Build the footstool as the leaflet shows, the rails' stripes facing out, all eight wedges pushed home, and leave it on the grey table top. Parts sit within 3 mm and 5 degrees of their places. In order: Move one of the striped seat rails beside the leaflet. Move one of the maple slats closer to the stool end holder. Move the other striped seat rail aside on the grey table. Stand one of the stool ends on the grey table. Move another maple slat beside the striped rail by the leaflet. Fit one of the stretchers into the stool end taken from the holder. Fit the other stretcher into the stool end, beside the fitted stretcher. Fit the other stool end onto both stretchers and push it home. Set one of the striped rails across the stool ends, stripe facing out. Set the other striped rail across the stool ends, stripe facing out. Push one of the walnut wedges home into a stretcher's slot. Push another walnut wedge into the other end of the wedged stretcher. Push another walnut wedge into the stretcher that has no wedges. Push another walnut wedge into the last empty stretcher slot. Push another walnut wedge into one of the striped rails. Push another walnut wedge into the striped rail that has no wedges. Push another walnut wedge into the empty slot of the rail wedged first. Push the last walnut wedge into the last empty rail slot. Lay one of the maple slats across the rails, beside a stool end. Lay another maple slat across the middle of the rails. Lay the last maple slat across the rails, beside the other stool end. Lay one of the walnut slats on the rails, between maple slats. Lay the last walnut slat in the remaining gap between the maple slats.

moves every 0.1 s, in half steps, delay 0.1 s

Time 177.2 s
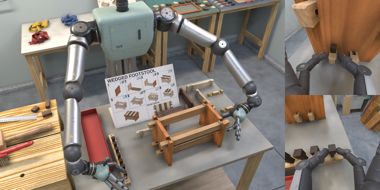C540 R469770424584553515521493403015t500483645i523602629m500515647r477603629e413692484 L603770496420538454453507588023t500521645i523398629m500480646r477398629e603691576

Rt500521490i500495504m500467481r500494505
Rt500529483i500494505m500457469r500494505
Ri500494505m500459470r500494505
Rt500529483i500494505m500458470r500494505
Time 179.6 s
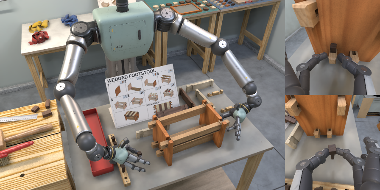C540 R491757447577554534542498409010t500485644i523578645m500513646r477578645e401695486 L603770496420538454453507588023t500521645i523398629m500480646r477398629e603691576

R579494554516524487500
R569496538511520490500
R553496528505512493500
R529496516
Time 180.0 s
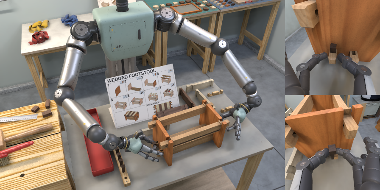C540 R508756457584546528529504404010t500485644i523578645m500513646r477578645e399707493 L603769496420538454453507588023t500521645i523398629m500480646r477398629e603691576

R507498507502502498500
hold
R496500501
hold
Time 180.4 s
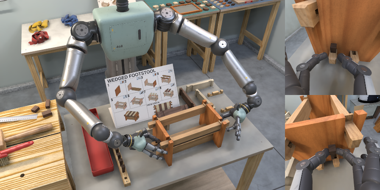C540 R511755458585545527528505404010t500485644i523578645m500513646r477578645e399708494 L603770496420538454453507588023t500521645i523398629m500480646r477398629e603691576

hold
R498498502
hold
R498498500
R498500500
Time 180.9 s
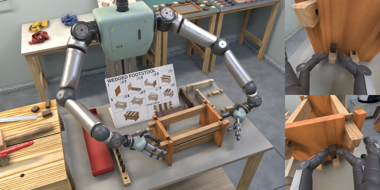C540 R511756458586544527528505404010t500485644i523578645m500513646r477578645e399708494 L603770496420538454453507588023t500521645i523398629m500480646r477398629e603691576

R498500500
hold
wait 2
R506502499500502500500
R514506496
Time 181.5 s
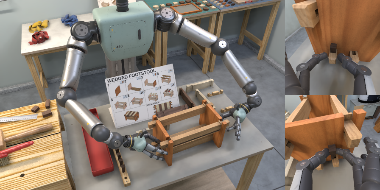C540 R511756457586544527528505404010t500485644i523578645m500513646r477578645e400708494 L603770496420538454453507588023t500521645i523398629m500480646r477398629e603691576

R512506498500502500500
R506506499
R500504500
R498500500
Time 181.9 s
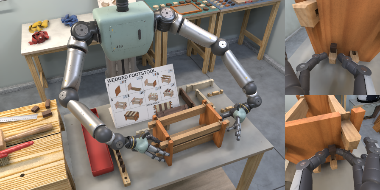C540 R514758457586545526526505404010t500485644i523578645m500513646r477578645e403708493 L603770496420538454453507588023t500521645i523398629m500480646r477398629e603691576

R498500502496500501500
R499502504492500499500
R497504509486500498500
R496508513483502497500
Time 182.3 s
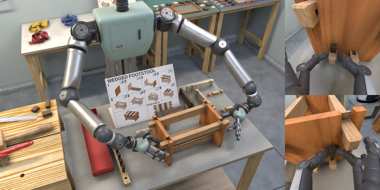C540 R514758457586545524526502404010t500485644i523578645m500513646r477578645e402709494 L603770496420538454453507588023t500521645i523398629m500480646r477398629e603691576

R496508511489502498500
hold
hold
hold
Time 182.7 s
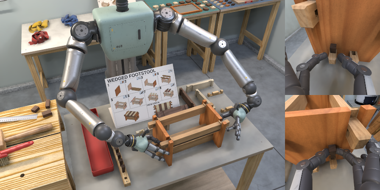C540 R514760458586546520525494403010t500486644i523578645m500513646r477578645e399711496 L603769496420538454453507588023t500521645i523398629m500480646r477398629e603691575

R501504504497500507500
R501514506494500511500
R501520506494500511500
R501522504
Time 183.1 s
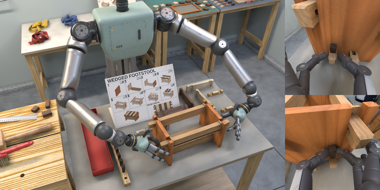C540 R514761458584550519526493404010t500486643i523578645m500513646r477578645e399710496 L603769496420538454453507588023t500521645i523398629m500480646r477398629e603691576

R501522504
R501524504502500498500
R501522504503500493500
R501522504505500491500
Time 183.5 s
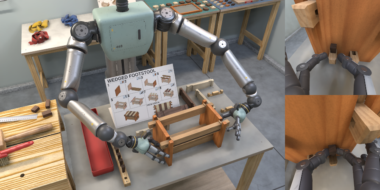C540 R514766458584552519526493404010t500486643i523578645m500513646r477578645e401711496 L603770496420538454453507588023t500521645i523398629m500480646r477398629e603691575

R501518504503500493500
R501514504
R501512504
L498498500
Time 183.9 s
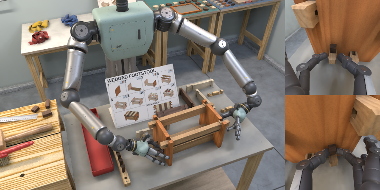C540 R514768458586547520526494404009t500486643i523578645m500513646r477578645e402713497 L602769496420538454453507588023t500521645i523398629m500480646r477398629e603691575

hold
hold
R496504503500500500500t500514494m500475488
R494498501t500501500m500499500
Rt500499500m500499500
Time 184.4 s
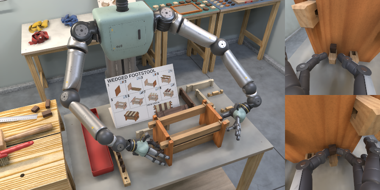C540 R514768458586547521527494404011t500485644i523578645m500514647r477578645e402712496 L603770496420538454453507588023t500521645i523398629m500480646r477398629e603691575

Rm500500499
Rt500500499m500500499
R496498501t500499499m500500499
R492498499t500498500m500501500
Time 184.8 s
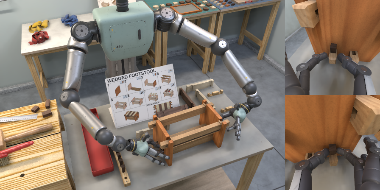C540 R514768458586547521526494404015t500484643i523578645m500516647r477578645e402713497 L603769496420538454453507588023t500521645i523398629m500480646r477398629e603691576

R483498495t500498500m500501500
R472494490t500498500
R466488487i500507496m500502500r500507496
R477490494t500499501i500514492m500502500r500514492
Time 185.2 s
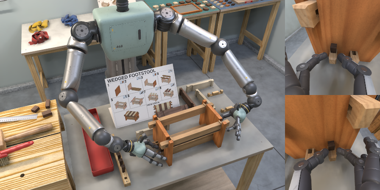C540 R510768456586547520526494404018t500482643i523578645m500517646r477578645e400712497 L603770496420538454453507588023t500521645i523398629m500480646r477398629e603691576

Rt500498501i500516491r500516490
Ri500515490r500513491
Ri500511492r500511492
R494498499t500498501i500507494r500509493e503490491
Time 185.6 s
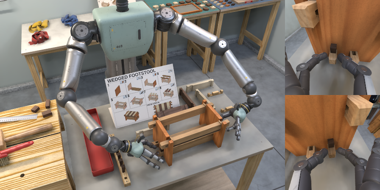C540 R508767456586547520526494404021t500480644i523597634m500519647r477595635e399711496 L603769496420538454453507588023t500521645i523398629m500480646r477398629e603691575

R474494488t500500501i500504496
R452486475498500500500i500504497
R430482465498502502500i500503497
R416478457499502504500i500503497
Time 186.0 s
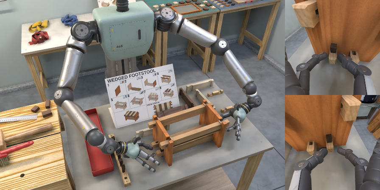C540 R501766452586548520526493404022t500480645i523601631m500519647r477602629e396709495 L603770496420538454453507588023t500521645i523398629m500480646r477398629e603691575

R407478450499502504500
R403478449499504504500
R405482450499504504500
R407484452497502505500
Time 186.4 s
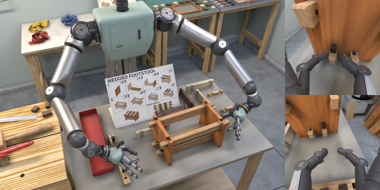C540 R478761440584551517523493403021t500480645i523603629m500519647r477602629e386700493 L603769496420538454453507588023t500521645i523398629m500480646r477398629e603691575

R414490453497502505500
R427502461499502504500
R449516474
R472528486
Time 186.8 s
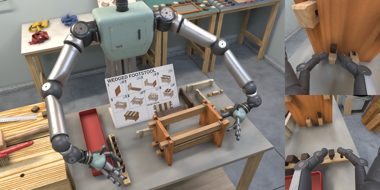C540 R463761431583553515522492403021t500480645i523603629m500519647r477602629e386694490 L602769496420538454453507588023t500521645i523398629m500480646r477398629e603691575

R487520496
hold
R499498504
hold
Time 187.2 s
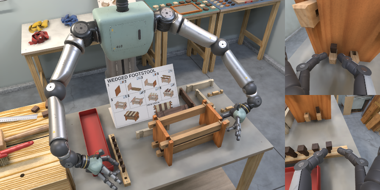C540 R461765430583553515523492403021t500480645i523603629m500519647r477602629e391693488 L603770496420538454453507588023t500521645i523398629m500480646r477398629e603691576

R499498504500502500500
hold
R504504510500502502500
R513512516498502502500
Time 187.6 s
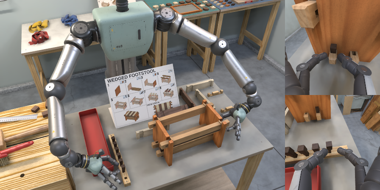C540 R461765430583554514522492403021t500480645i523603629m500519647r477602629e390693488 L603769496420538454453507588023t500521645i523398629m500480646r477398629e603691575

R517518518498504502500
R518516513
R514512510
R509506507
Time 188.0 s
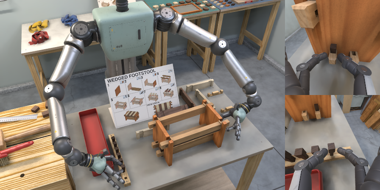C540 R465769432583555513520492402021t500480645i523603629m500519647r477602629e388697491 L602769496420538454453507588023t500521645i523398629m500480646r477398629e603691575

R505502505t500504500m500497500
R503500506t500505500m500495500
R501500506t500505500
Rt500505500m500495500
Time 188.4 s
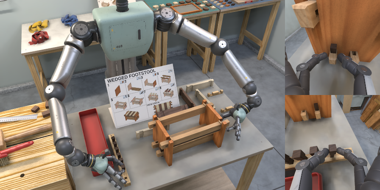C540 R466770433583555512520492402015t500483645i523603629m500516647r477602629e389698491 L602769496420538454453507588023t500521645i523398629m500480646r477398629e603691575

Rt500506497i500499501m500490496r500499501
Rt500517492i500495504m500473486r500495504
Rt500527484i500494505m500460473r500494505
Ri500494505m500460474r500494505
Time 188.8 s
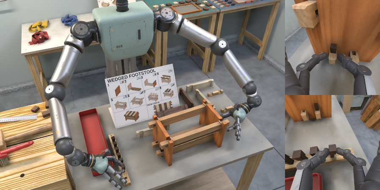C540 R466770433583555512520492402011t500485645i523600631m500514646r477600631e389698491 L603769496420538454453507588023t500521645i523398629m500480646r477398629e603691575

Rt500521489i500494505m500468482r500494505
Rt500515493i500494505m500476488r500493505
Rt500512495i500493505m500480491r500493505
Ri500493504r500493504
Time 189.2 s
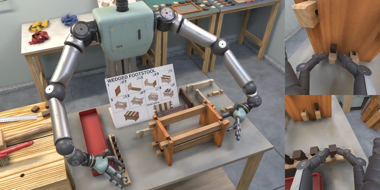C540 R466770433583555512520492402011t500486644i523593637m500514646r477592637e389698491 L603769496420538454453507588023t500521645i523398629m500480646r477398629e603691575

Ri500493504r500493504
Ri500493504r500493504
Ri500493504r500493504
R499482504
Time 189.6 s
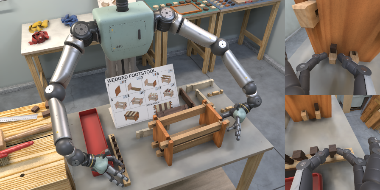C540 R466770433583555512520492402011t500485644i523585642m500514646r477584642e389698491 L603769496420538454453507588023t500521645i523398629m500480646r477398629e603691575

R501452504
R516438522498498498500i500497501r500497501e461490510
R539442555497496494500e451508526
R559462582498496490500t500515493i500498501m500478489e461528535
